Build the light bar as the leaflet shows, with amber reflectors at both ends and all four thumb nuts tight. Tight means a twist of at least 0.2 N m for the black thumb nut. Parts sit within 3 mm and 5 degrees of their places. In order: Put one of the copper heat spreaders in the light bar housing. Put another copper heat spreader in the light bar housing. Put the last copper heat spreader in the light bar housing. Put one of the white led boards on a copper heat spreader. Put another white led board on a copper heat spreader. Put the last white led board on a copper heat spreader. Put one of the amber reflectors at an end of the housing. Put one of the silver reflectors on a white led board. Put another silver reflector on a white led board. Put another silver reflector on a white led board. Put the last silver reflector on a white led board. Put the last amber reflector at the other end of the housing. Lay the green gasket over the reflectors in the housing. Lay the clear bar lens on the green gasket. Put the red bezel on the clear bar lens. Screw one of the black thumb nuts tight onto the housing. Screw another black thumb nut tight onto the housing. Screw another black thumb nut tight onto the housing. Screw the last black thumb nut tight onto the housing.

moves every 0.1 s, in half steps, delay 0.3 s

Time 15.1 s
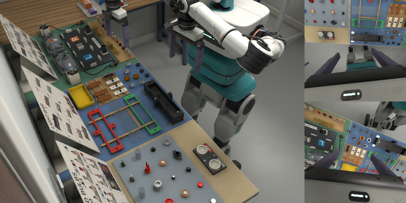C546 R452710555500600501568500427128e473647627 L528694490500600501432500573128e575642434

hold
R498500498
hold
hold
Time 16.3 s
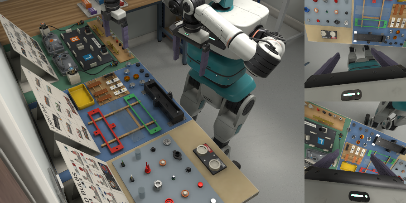C546 R453709556500600500568500427128e473647628 L537694484499600500432499573128e585644428

L646500397e687558483
L639500401e678562508
L602500431
L560500460e572524519
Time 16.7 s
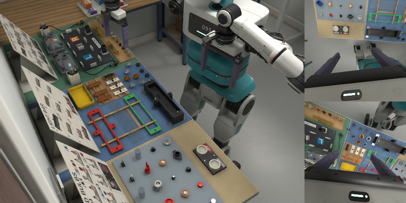C546 R453709556500600500568500427128e473648628 L566694463498600501432498573128e621655420

L539500472e550504521
L535498472e553498525
L537498472e553496529
L538500474e551498531
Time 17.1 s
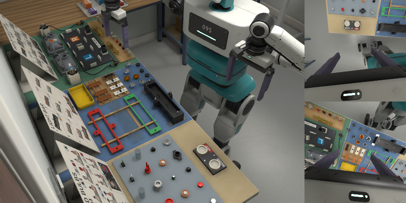C546 R453709556500600500568500427128e473647628 L582694452499600501432499573128e643662424

L532500479e545498530
L526500481e533498525
L522500482e529496523
L519502486e522498518
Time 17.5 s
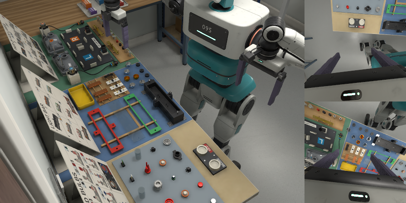C546 R453709556500600500568500427128e473647628 L590694447499600500432499573128e655662431

L509500493e511498509
hold
hold
hold
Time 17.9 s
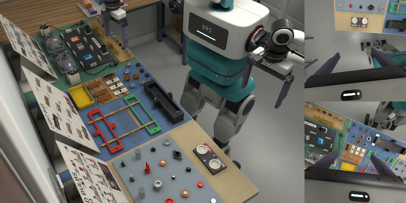C546 R453709556500600500568500427128e473647628 L593694444499600500432499573128e659662434

hold
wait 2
R496502502500502500500
R493502507498506500500
R489504509496508498500e505512514
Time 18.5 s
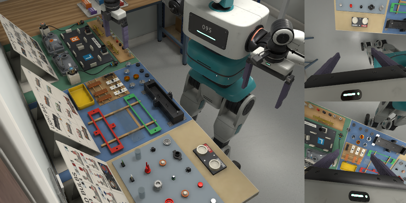C546 R453709556500600500568500427128e473647628 L593694444500600500432500573128e659661434

R485508514496510496500e505514514
R482510516494514497500e506520516
R480514516492516497500e506528519
R480518516492518497500e506532521 L500500500
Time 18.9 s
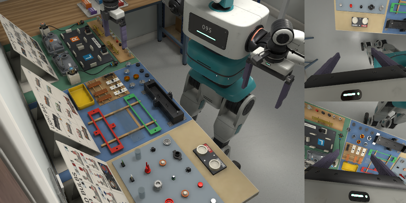C546 R451710558501600497564497423128e474650630 L593694444500600500432500573128e659661435

R480524516491518495500e506534519
R479530512491518493500e502542516
R481534508491518493500e499548512
R482538504491518491500
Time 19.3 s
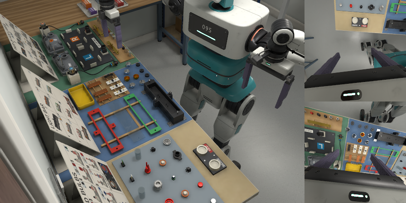C546 R446714561504599490553490416128e476657635 L593694444500600500432500573128e659661434

R487542495491516489500e494554505
R488546485493512489500e489556495
R491550475493510491500e487556489
R497552466495508490500e480562480
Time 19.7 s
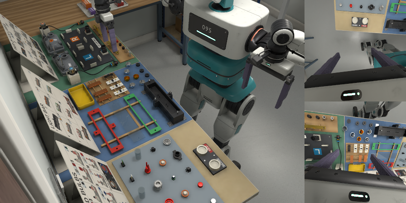C546 R443722562510598482540480411128e475669637 L593694444500600500432500573128e659661435

R500548458495504490500e475550470
R499542448497500492500e472538463
R502540443499498494500e469534455
R504536441502496496500e469526451
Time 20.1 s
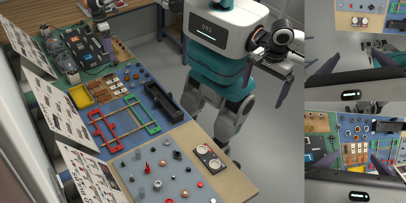C546 R441733555516596477533473410128e471681633 L593694444500600500432500573128e659661434

R502532441504494500500e468516447
R500526442504492504500e470508447
R500520444507490505500e472502447
R499514448509490507500e472492443
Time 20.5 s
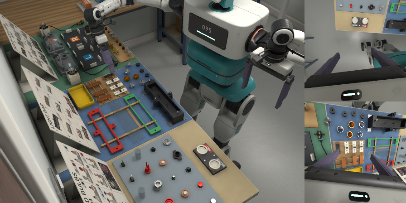C546 R442741542520596479535473410128e464687622 L593694444500600500432500573128e659661435

R493508452509492509500e477488448
R490504459509492511500e479482448
R489502467509492513500e483480455
R487496471509494513500e486474459
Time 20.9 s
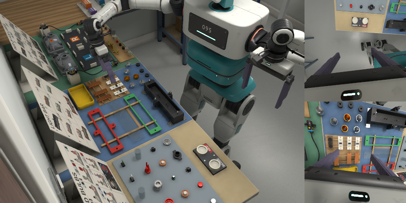C546 R441745530517598486542480412128e457686609 L593694444500600500432500573128e659661435

R485494475509494513500e488474463
R484494482507496513500e491474469
R484494486507496511500e493476473
R487492489505498510500e496486480
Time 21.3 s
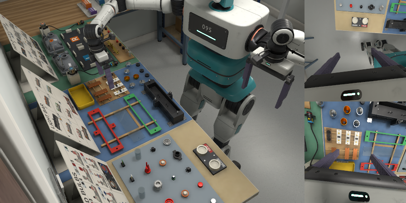C546 R438744524508600495549491413128e454681599 L593694444500600500432500573128e659661434

R491494493505498508500e496486484
R494496497
hold
hold
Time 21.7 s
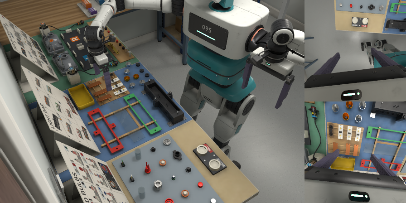C546 R435743522501600500551499414128e453677595 L593694444500600500432500573128e659661435

hold
hold
R497524492500500502460
R495550486500500502460
R495568486500500500460
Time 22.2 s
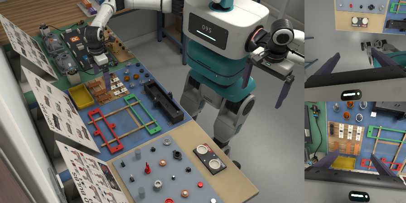C546 R435743521500600500551500414128e453676594 L593694444500600500432500573128e659661435

R497572490
R497560494500500500460
R498540498498500500460
R500520500498500500460
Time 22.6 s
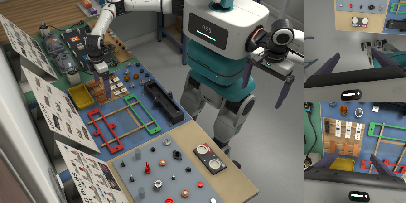C546 R434756519500600500551500414105e453681591 L593694444500600500432500573128e659661435

R500506500500500502460
R500500500500500502460
R500500500500500500471
R500500500
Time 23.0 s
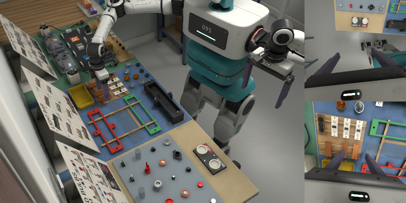C546 R434761518500600500551500414061e453684590 L593694444500600500432500573128e659661435

hold
hold
hold
hold
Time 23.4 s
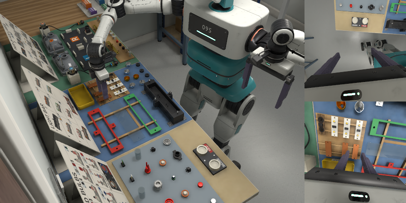C546 R434761518500600500551500414032e453684590 L593694444500600500432500573128e659661435

R502520502
R502538504
R500536504
R498520500
R500508498
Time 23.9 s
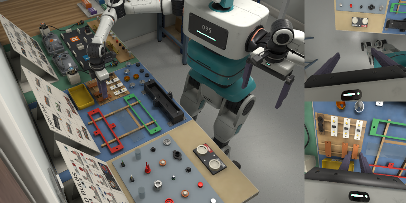C546 R434764519500600500551500414032e453685590 L593694444500600500432500573128e659661435

R500502500500500500485
hold
hold
R500500500
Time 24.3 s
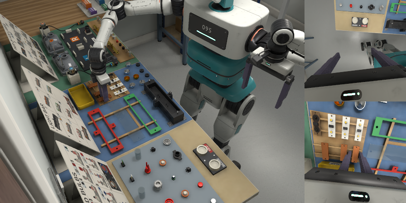C546 R434768519500600500551500414032e453686590 L593694444500600500432500573128e659661435

hold
hold
R500496500
R502474500500502500500
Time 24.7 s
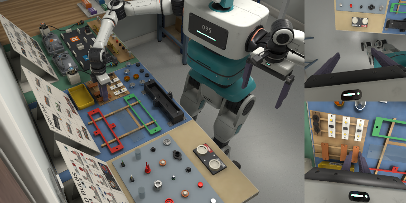C546 R434768519500600500551500414024e453686590 L593694444500600500432500573128e659661435

R508448499500508500490
R536440502500528500500
R573448507500548500500
R600464510500568500500
R616476512500582498500e502488518
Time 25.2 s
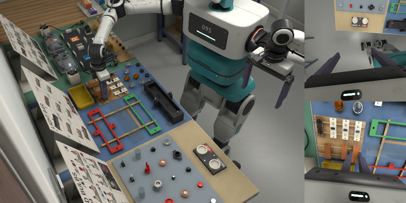C546 R438760519500600500542500409024e453683592 L593694444500600500432500573128e659661435

R620484512500588498500
R616486512500588498500
R616486512500588498500
R618486512500586496500
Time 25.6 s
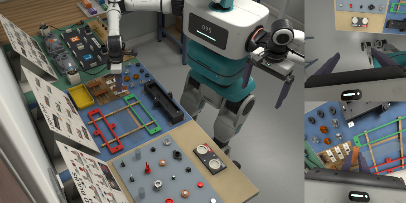C546 R461753521499600500486499401024e453681596 L593694444500600500432500573128e659661434

R616494510502578496500
R607504509502568498500
R577516508500550498500
R541528506500530498500
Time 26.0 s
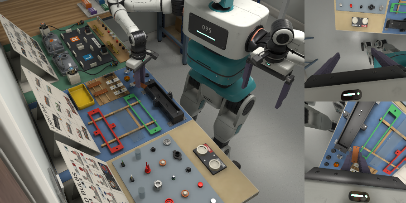C546 R486751524500600500430499429024e453682591 L593694444500600500432500573128e659661435

R516526502500514498500
R504514500
hold
hold
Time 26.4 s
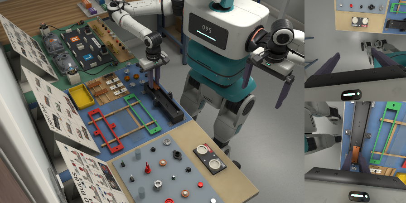C546 R497755525500600500414500449024e453686585 L593694444500600500432500573128e659661435

hold
R502502498
R502504496
R502508496
R502510498
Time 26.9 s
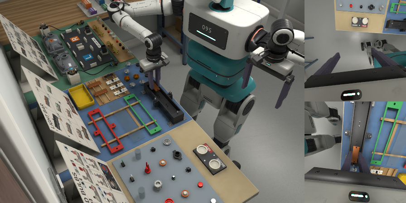C546 R497756525500600500414500449024e453687585 L593694444500600500432500573128e659661435

R500510500
R500510502
R500512502
R500510500e502498496
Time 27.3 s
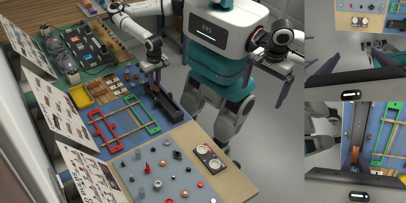C546 R498758524500600500414500449024e453688585 L593694444500600500432500573128e659661435

R500510498
R500510500
R500512500
R500510500
